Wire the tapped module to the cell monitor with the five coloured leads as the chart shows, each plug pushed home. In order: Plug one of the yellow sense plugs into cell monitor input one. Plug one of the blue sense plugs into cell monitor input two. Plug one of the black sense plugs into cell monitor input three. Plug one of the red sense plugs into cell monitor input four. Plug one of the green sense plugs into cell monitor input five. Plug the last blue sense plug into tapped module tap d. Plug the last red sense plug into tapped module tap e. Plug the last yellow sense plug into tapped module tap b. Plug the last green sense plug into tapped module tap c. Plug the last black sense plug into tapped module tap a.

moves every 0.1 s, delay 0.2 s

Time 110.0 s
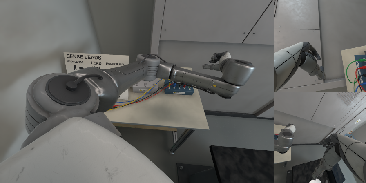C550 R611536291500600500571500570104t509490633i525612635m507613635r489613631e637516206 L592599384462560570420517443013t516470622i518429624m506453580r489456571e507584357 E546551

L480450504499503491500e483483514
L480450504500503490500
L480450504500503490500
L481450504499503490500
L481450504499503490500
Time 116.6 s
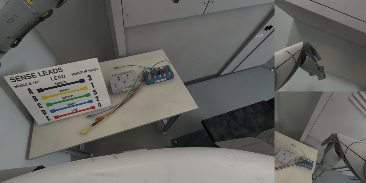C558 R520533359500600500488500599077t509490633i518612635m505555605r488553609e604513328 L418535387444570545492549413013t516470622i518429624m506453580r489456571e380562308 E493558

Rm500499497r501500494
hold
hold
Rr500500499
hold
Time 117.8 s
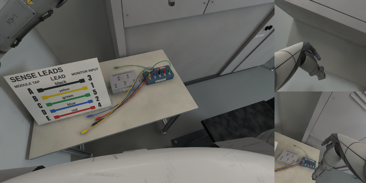C558 R517536358494600497490503599073t509490633i517612634m507547580r489543572e603515328 L418535387444570545492549413013t516470622i518429624m506453580r489456571e380562308 E493558

R476519489489507516500e499514505
R473521487487508518500e499516505
R471523484484510520500e499518505
R469523481480513522500e498522506
R467522478476515523500e499524506
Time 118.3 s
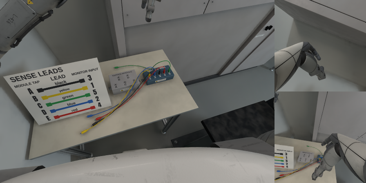C558 R503546352466592480499521598073t509490633i517612634m507547580r489543572e603520330 L418535387444570545492549413013t516470622i518429624m506453580r489456571e380562308 E493558

R467521476472517523500e499525505
R467520475467520523500e498528505
R469517475463522522500e499529504
R471514476458524521500e500529502
R473513477454526519500e501532502
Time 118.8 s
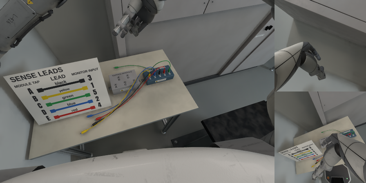C558 R483557340424552460510569571073t509490633i517612634m507547580r489543572e602532333 L418535387444570545492549413013t516470622i518429624m506453580r489456571e380562308 E493558

R476512480450527516500e498534502
R479511483446528514500e498535500
R482513486442528512500e499537498
R485513489439528509500
R488517492436527507500
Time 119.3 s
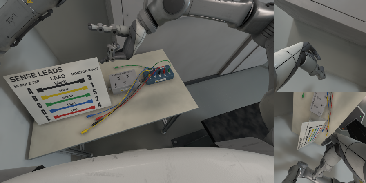C558 R469560331401500483501600492073t509490633i517612634m507547580r489543572e602547334 L418535387444570545492549413013t516470622i518429624m506453580r489456571e380562308 E493558

R490519495434526506500
R493523496433525504500
R495526496433524503500
R496528496433523502500
R498530496434521502500
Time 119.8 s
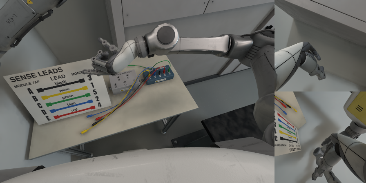C558 R462572330410510543459517410073t509490633i517612634m507547580r489543572e602565331 L418535387444570545492549413013t516470622i518429624m506453580r489456571e380562308 E493558

R499532495435521503500e499541484
R500534494437521503500e499538483
R501534494440520503500e499533484
R502535493443520502500e499530484
R503534493447520502500e499527484
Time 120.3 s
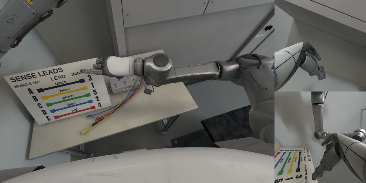C558 R462592328426560530433431474073t509490633i517612634m507547580r489543572e602582325 L418536387444570545492549413013t516470622i518429624m506453580r489456571e380562308 E493558

R504534492452519502500e499524485
R504533491456519502500e499521486
R505531491460519501500e499518487
R506529491464517500500e499515489
R506527490469515500500e499513490
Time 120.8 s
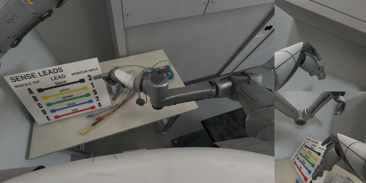C558 R464612323427568492443447563073t509490633i517612634m507547580r489543572e601596317 L418536387444570545492549413013t516470622i518429624m506453580r489456571e380562308 E493558

R506524491474514500500e499511492
R505520492479512499500e499509493
R504516493483510499500e499506495
R504511494487508499500e499504497
R503508495492505500500e499503498
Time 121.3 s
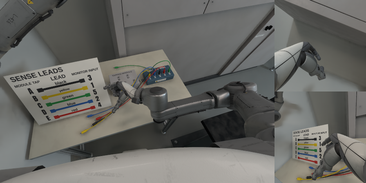C558 R466625318423560477464489593073t509490633i517612634m507547580r489543572e601604311 L418535387444570545492549413013t516470622i518429624m506453580r489456571e380562308 E493558

R501504497496502500500
hold
hold
hold
hold
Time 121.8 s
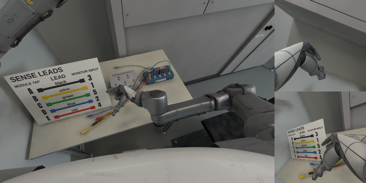C558 R467628317422557476470500596073t509490633i517612634m507547580r489543572e601606309 L418535387444570545492549413013t516470622i518429624m506453580r489456571e380562308 E493558

R501499498
R501498498
hold
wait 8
R495502499500500499500t500504500i499494501
R489504499501500497500t501507501i499490501
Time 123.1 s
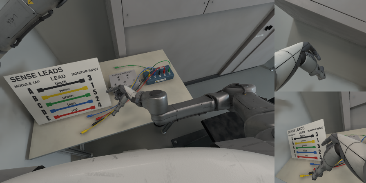C558 R467627317422557476470500596073t509490633i517612634m507547580r489543572e601605310 L418535387444570545492549413013t516470622i518429624m506453580r489456571e380562308 E493558

R479507500502500495500t502509501i500489501
R470510501502500494500t501510500i500490500e462503518
R462514502502501492500t502510500i500490497e453502521
R458517503503501491500t502510497i500490494e446502519
R461522501503500490500t502510493i500490491e449502514
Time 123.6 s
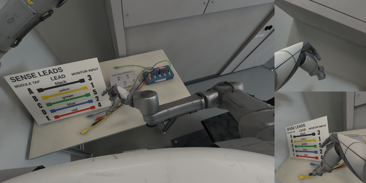C558 R458631317425562477470500595056t510501634i516599635m507547580r489543572e590607315 L418535387444570545492549413013t516470622i518429624m506453580r489456571e380562308 E493558

R468526500503500490500t502510490i500491491e455502508
R477533498504500490500t502509491i500491494e464505502
R484537497504500491500t502509495i501491498e471507497
R490537497502501492500t502508498i501495500e479509493
R494534498502501494500t501506500i501495500e485510491
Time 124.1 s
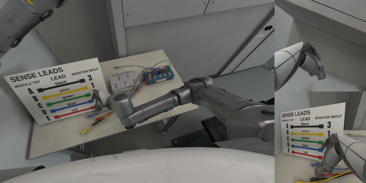C558 R440646318438576481471500596030t514518624i516581624m507547580r489543572e565609320 L418535387444570545492549413013t516470622i518429624m506453580r489456571e381562308 E493558

R496529498t501504500i501495500e491509492
R497521498501500499500t501504500i500496500
R500514498t500501499i500498499
R501508499t501510497i502489496m500500498r500500498
R501502499500500500500t500502500i500500501m500501500r500500499
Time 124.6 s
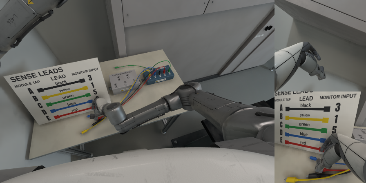C558 R436664317445582483471500596016t516527622i518572624m507547580r489543572e557614316 L418535387444570545492549413013t516470622i518429624m506453580r489456571e381562308 E493558

Rt500505499i500496499m500500499r500500499
Rt500497502i499505502m500500501r500500501
hold
R500499499
R496501497
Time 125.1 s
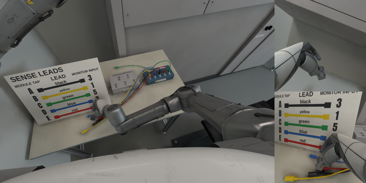C558 R436666317445582483471500596009t517532621i518567622m507547579r489543570e557616315 L418535387444570545492549413013t516470622i518429624m506453580r489456571e381562308 E493558

R492503496
R489505495
R487507494
R491510496e490503496
R497510498i499501500e496502498
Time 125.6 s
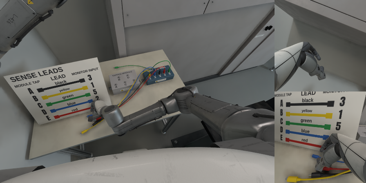C558 R432668316445582484471500596013t516530622i518571624m507547580r489543571e554617313 L418535387444570545492549413013t516470622i518429624m506453580r489456571e381562308 E493558

R501507499e499502498
R502504499
hold
R501502500
hold
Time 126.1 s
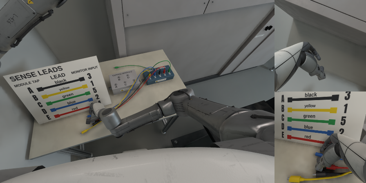C558 R429672315445582484471500596013t516530622i518572624m507547580r489543571e551619311 L418535387444570545492549413013t516470622i518429624m506453580r489456571e381562309 E493558

hold
Rt500503500i500497500
Rt501504500i501495500
hold
Rt500504501i500496501
Ri500496501
Rt500504501i500496501
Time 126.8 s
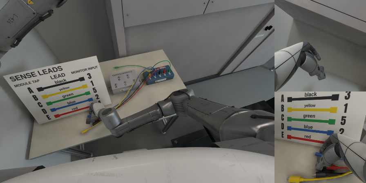C558 R429672315445582484471500596007t517534621i519567623m507547580r489543571e551619311 L418535387444570545492549413013t516470622i518429624m506453580r489456571e381562309 E493558

Rt501504500i501495500
Rt501505500i501495500
Rt501509497i502491495m500500499r500500499
Rt502519492i503482489m500500497r500500497
Rt503526487i505475483m500500496
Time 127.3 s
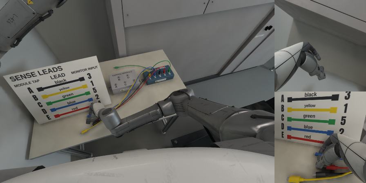C558 R429672315445582484471500596001t518538622i519562624m507547580r489543571e551619311 L418535387444570545492549413013t516470622i518429624m506453580r489456571e381562309 E493558

Rt503526488r500500497
Rt503526488m500500497r500500497
Rt503526488i505477485m500500497r500500497
R502500499t503526488m500500497r500500497
R502499499t503526488m500500497r500501497
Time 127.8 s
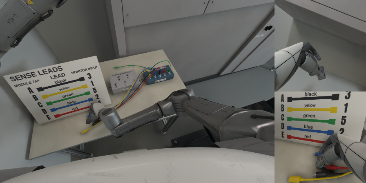C558 R429672315445582483471500596000t518539621i519561623m507547575r489544567e551619311 L418535387444570545492549413013t516470622i518429624m506453580r489456571e381562309 E493558

R501495499t503526488m500500497r500501497
R501489499t503526488m500500497r500501497
R503481500501499499500t502521491i504481489m500500497
R506473502503498497500t502516494i503486493m500500497r500501498e500482518
R509466505506497493500t501511495i502490495m500501498e499473526
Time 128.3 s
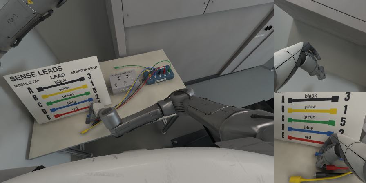C558 R430670315445582483471500596000t518539622i519561623m507547570r489545562e551618311 L418535387444570545492549413013t516470622i518429624m506453580r489456571e381562308 E493558

R513461508508495489500t501514494i501487493r500502499e497467531
R519460510511493486500t502517492i501484491m500501500e497460533
R523461513513492484500t502520491i503482490m500501500e498455533
R527464516513492483500t502522490i504480488e500453531
R531468518513492482500t503525488i505478486e504453528
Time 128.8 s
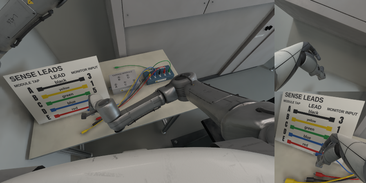C558 R436652319459591491464493593000t518539622i519561623m507548567r489547560e551604325 L418536387444570545492549413013t516470622i518429624m506453580r489456571e381562308 E493558

R534471519513492482500t503526487i505477485e507454524
R535473520514492482500t503526487e508454521
R535476521514492482500t503526487e509456517
R534478523513492482500t503526487e509456514
R531483526513492482500t503526487e508459511
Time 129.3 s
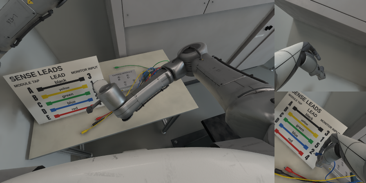C558 R454635330489599512446484583000t518539622i519560623m507549567r489547560e554579339 L418535387444570545492549413013t516470622i518429624m506453580r489456571e381562308 E493558

R528490531514492482500t503526487e507465508
R525496536514493483500t503524488i505479487e505469506
R522501540513493483500t502519492i503484491m500500499e502474504
R520503542513493483500t501513495i502489495r499500499e502478503
R520504542513492483500t501513495e502482502
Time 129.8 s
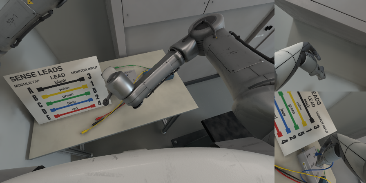C558 R471628348517591538430484569000t518539622i519560623m507549567r489547560e558559344 L418535387444570545492549413013t516470622i518429624m506453580r489456571e380562308 E493558

R519507539513492483500t502516493i502486493r499500500e498489501
R517512536513492484500t502519491i503483490m500500501r500500501e494496500
R512517530512493486500t503521490i502481488e490502500
R507522522510494488500t503524488i500479486
R503523513508496491500t504526487i503477485
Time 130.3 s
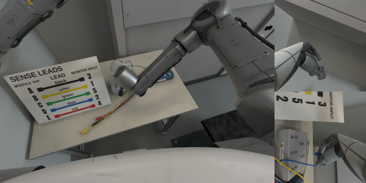C558 R481632372536569562417494555000t518539622i524560623m507549567r488547559e557551345 L418536387444570545492549413013t516470622i518429624m506453580r489456571e380562308 E493558

R500520506505497495500t504526486
R500515501t504526486
R501509499t503521490i504482489
R502504498500500500500t502516493i502487493m500501499r500500499
Rt502512495i502491496
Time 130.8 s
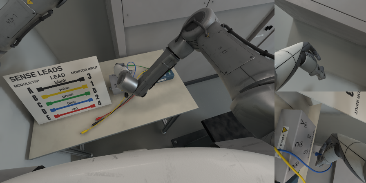C558 R483642379540555573413500549000t518539622i519560623m507549567r488547560e552558344 L418535387444570545492549413013t516470622i518429624m506453580r489456571e381562308 E493558

R500499499t502512495
Rt502512495m500499501r500500501
R501499499
hold
R501500499e497499500
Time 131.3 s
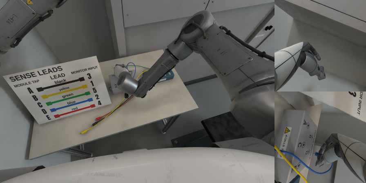C558 R483644379541555573413500549000t518539622i520561623m507549567r488547559e552559344 L418535387444570545492549413013t516470622i518429624m506453580r489456571e381562308 E493558

R501503499502500500500
R500505499503500499500
R500507498503500498500
R500507498503500499500
R500506499
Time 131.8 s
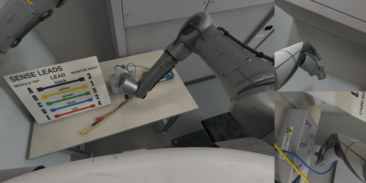C558 R483645380541553574413500549000t518539622i520561623m507549567r488547560e550560344 L418535387444570545492549413013t516470622i518429624m506453580r489456571e381562308 E493558

R501506499
R501505498
R500504498
R500505499t502513494i501489494
R501507499t502516493i502486493
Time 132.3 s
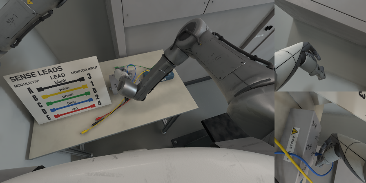C558 R483649379542551575413499549000t518539622i520561623m507549567r488547560e549564343 L418535387444570545492549413013t516470622i518429624m506453580r489456571e381562308 E493558

R502508500t503519491i503484491e497504499
R502509500t503522490i504482489
R502509500t503524488i503479487
R502508500t504526486i503477485
R502505500t504527486
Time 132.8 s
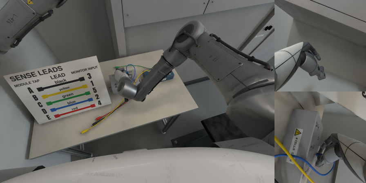C558 R482651380541550576413499549000t518539622i521561623m507549567r488547560e548566343 L418535387444570545492550413013t516470622i518429624m506453580r489456571e380562309 E493558

R502502500t504527486
R501499500t504526486
Rt504526486
Rt504527486
Rt504527486
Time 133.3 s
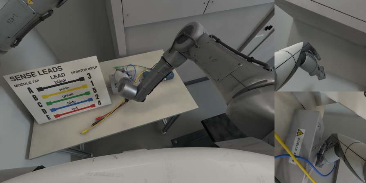C558 R483652380541551575413499549000t518539622i520561623m507549567r488547560e548566343 L418535387444570545492549413013t516470622i518429624m506453580r489456571e381562308 E493558

Rt504526486
Rt504526486
Rt504526486
R501501500t504527486
R501503500t504527486
R502505500t504527486
R502506500t504527486
Rt504526486
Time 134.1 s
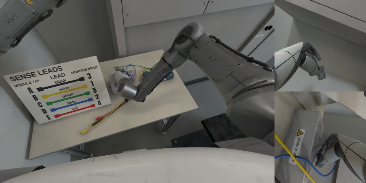C558 R482652380541551576413499549000t518539622i519561623m507549567r488547560e548567343 L418535387444570545492550413013t516470622i518429624m506453580r489456571e380562309 E493558

R501503500t504527486
R501502500t504527486
R501501500t504527486
Rt504527486
Rt504527486
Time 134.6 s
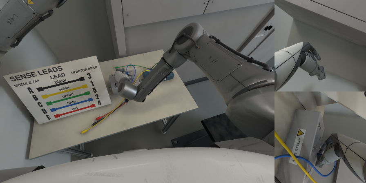C558 R482652380541551576413499549000t518539622i519561623m507549567r488547560e548567343 L418535387444570545492549413013t516470622i518429624m506453580r489456571e380562309 E493558

Rt504527486
Rt504527486
Rt502514494i502488494
Rt500501500i500499500
Rt500499500i500501500
hold
Rt500499500i500502500
R502499500t500499500
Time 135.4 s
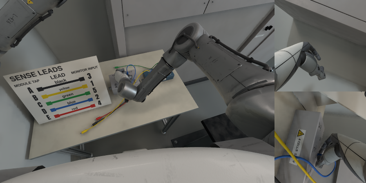C558 R482653379541551575413499549001t518538622i519561623m507549567r488547560e548567342 L418535387444570545492549413013t516470622i518429624m506453580r489456571e381562308 E493558

Rt499495500i499506500m500500501
Rt499491500i499510500m500499506r500498505
Rt498489500i498512500m500498508r501497507
Rt498489500i498511500m500498508r501497507
Rt498490501i498510500m500500506r500499505
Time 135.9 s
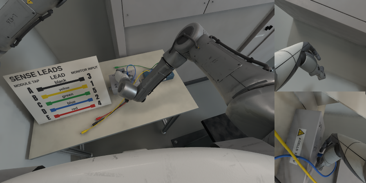C558 R483653379541551575413499549012t516530622i518570623m507548571r489545563e548567342 L418535387444570545492549413013t516470622i518429624m506453580r489456571e381562308 E493558

Rt498490504i499510503r500500504
Rt498490506i500509506m500501502
Rt499495503i500506505
hold
Rm500500501
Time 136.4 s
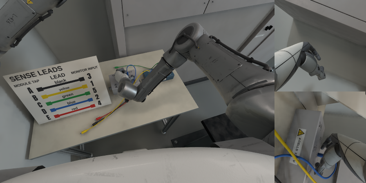C558 R483653379541551575413499549037t513514627i516587628m507547579r489544571e548567342 L418535387444570545492549413013t516470622i518429624m506453580r489456571e381562308 E493558

Rt500499501
hold
R501498498
R500497496
R498495494
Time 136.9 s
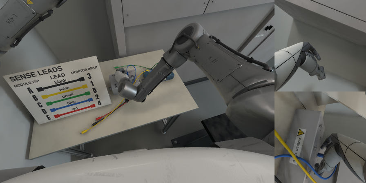C558 R483653379541551575413499549039t513513628i516589629m507547580r489544571e548567342 L418535387444570545492549413013t516470622i518429624m506453580r489456571e381562308 E493558

R495492490
R493488485e491495500
R491483481e491491501
R491479476497501502500e496490502
R491476472494503505500e500491502
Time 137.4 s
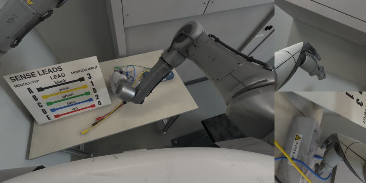C558 R480649374541551576413499548039t513513628i516589629m507547580r489544571e546566342 L418536387444570545492549413013t516470622i518429624m506453580r489456571e380562308 E493558

R491475468490505509500e504492502
R492476463486507512500e507497501
R492478460484508514500e511500501
R492481459483509514500e510505500
R491485459482509515500e509511498
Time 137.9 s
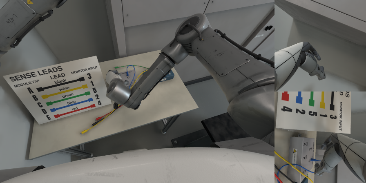C558 R474637357537570561417495556039t513513628i516589629m507547580r489544571e548561344 L418535387444570545492549413013t516470622i518429624m506453580r489456571e381562308 E493558

R488489459482509516500e507515497
R484495459482509516500
R482501461482508515500
R481504462482508515500
R480505461482508516500e500532489
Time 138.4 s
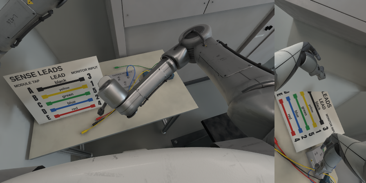C558 R466632333520594527430495571039t513513628i516589629m507547580r489544571e551568342 L418536387444570545492549413013t516470622i518429624m506453580r489456571e380562308 E493558

R480506461482508516500e500533487
R480507461482509516500e501536484
R480509463482509516500
R481511466483508516500
R482518472483508516500
